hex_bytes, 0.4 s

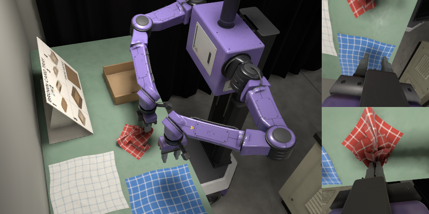R 11 1115 847, 0 100 -1, -38 0 93, 8. L 105 1054 663, 0 100 0, 95 0 32, 40. Base. Camera 1185, 5 75 66, 100 -7 0

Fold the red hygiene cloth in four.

6E67F5955800800800F3A800800800800800800940800800800
